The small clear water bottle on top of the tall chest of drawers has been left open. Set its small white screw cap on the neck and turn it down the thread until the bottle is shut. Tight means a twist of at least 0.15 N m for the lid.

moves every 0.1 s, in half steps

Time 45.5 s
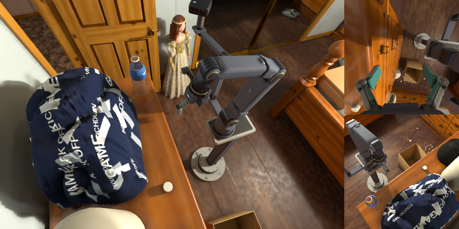C561 R518649341487599504587509548096e591619364

R500500500500500500466
R498498496501496502500
R497496488502492506500
R495494476502482510500
R492490464504472516500
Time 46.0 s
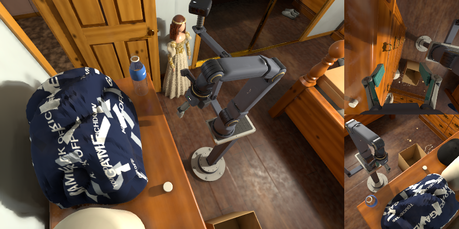C561 R517648337481598504581513557079e591619364

R491486452507464521500
R489484442506458526500
R488486438507454527500
R489486437507454527500
R489486437507454527500
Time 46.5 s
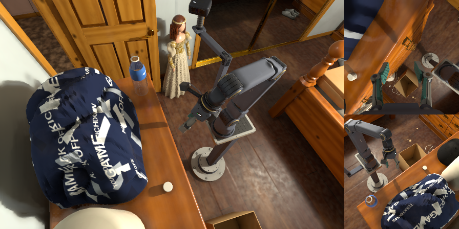C561 R514644321457590498546524585062e592620366

R489486435507454527500
R490488435507454527500
R490490435507454527500
R489492435507452527500
R489494435506452526500
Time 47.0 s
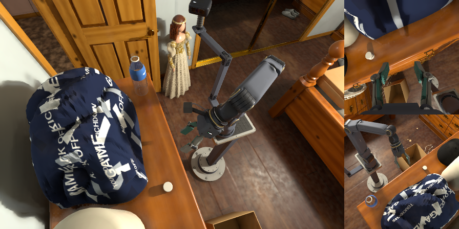C561 R511641303440578481498522597062e592620368

R487494436506454526500
R487496436507454527500
R485500437507454527500
R482500436507454527500
R485502441506456526500
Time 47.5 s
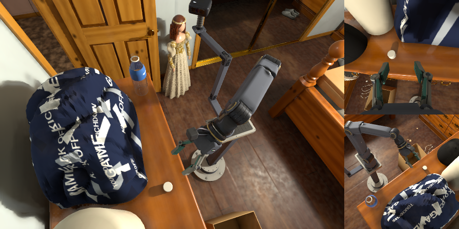C561 R508640285435564458452509587062e588619368

R484504450505462522500
R487506462502472516500
R490506476502480510500
R493502488500490506500
hold
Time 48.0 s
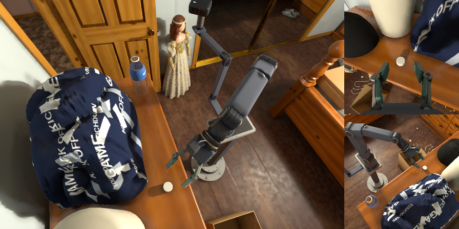C561 R505641277438557446435500576062e584619367

R498502501500500500500
hold
R500500500500500500484
R499502498
R495508493
R486516486
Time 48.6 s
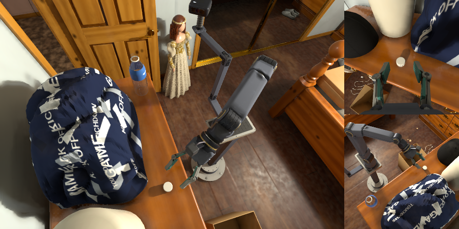C561 R504643276438557446435500576055e584618367

R479524481
R478530477
R478532477
R482528482
R489520489
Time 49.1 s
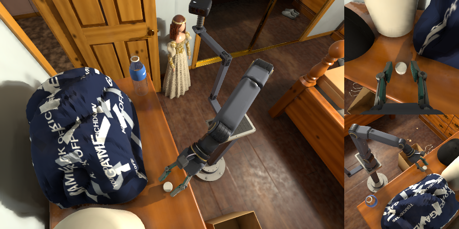C561 R498650270438557446435500576046e578618361

R496510495
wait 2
R500500500500500500460
R500500500500500500460
R500500500500500500460
hold
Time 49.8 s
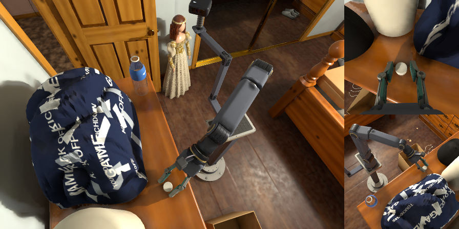C561 R498651270438557446435500576038e578618361

R500500500500500500460
hold
hold
hold
hold
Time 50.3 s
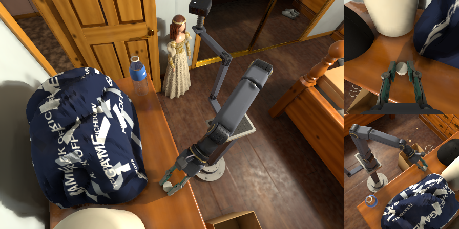C561 R498651270438557446435500576028e578618361

hold
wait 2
R500488500
R499472503
R497452508
R495436515
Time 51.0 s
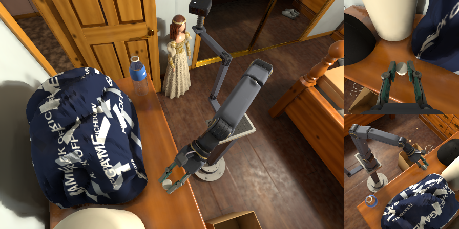C561 R498643271438557446435500576028e578618361

R492422527500510500500
R487416542500522500500
R483418553500528500500
R479422560500530500500
R477430570500530500500
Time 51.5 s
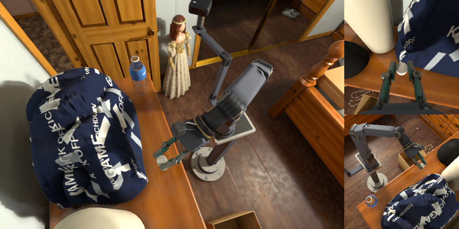C561 R494621285428558461452500588028e578618361

R477436574500530500500
R474442580501530502500
R473448582501530502500
R472454585500530500500
R471460588500530500500
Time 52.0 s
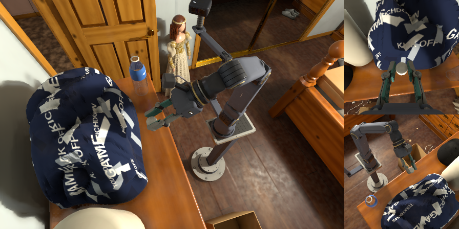C561 R486606308420558482479500598028e576618359

R470464590501528502500
R472468594501530502500
R472474594500530500500
R472478594500530500500
R472482596500530500500
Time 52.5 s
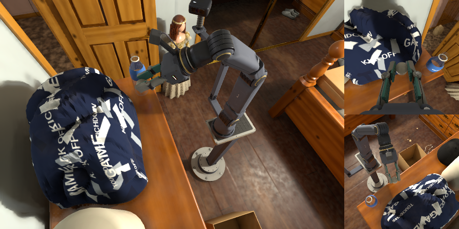C561 R479598334418558505506501600028e572618358

R470488596502528499500
R471494598503528501500
R472498594501526502500
R475500586500516500500
R478504572
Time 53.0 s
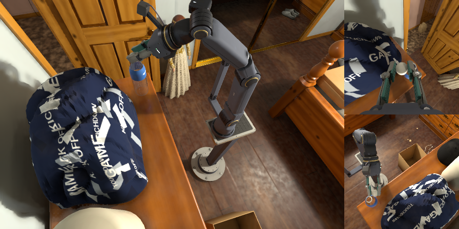C561 R471597359421558521526500596028e567618357

R485504552
R490504534
hold
R500500504
hold
hold
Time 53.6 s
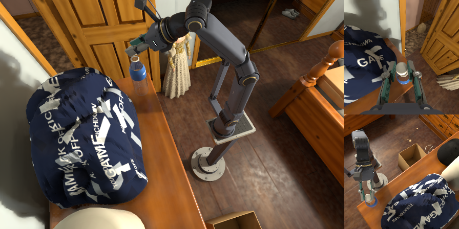C561 R469598366421558522526500596028e566618358

hold
R501504502
R500508504
R498510505
R500510504
R501510502
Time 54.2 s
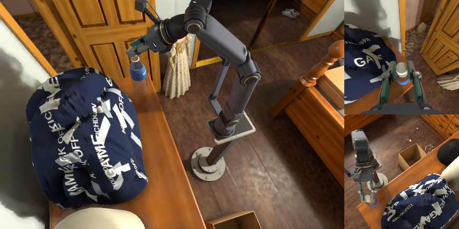C561 R469600367421558522526500596028e568618359

R500510500
R500510500
R500510500
R500508500
R500508500
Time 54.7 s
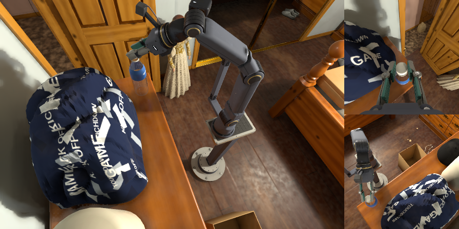C561 R469603367421558522526500596028e571618360

R500510500
R500510500
R500506500
hold
hold
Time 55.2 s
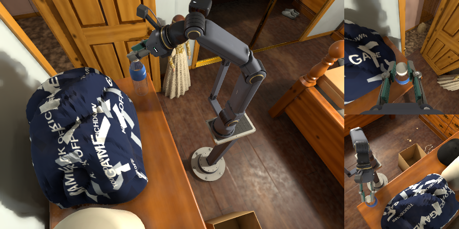C561 R469604367421557521526500596028e572618360

R497508499499508498500
R497510499498516496500
R497512499500526496500
R497512499498532496500
R497512499498536496500
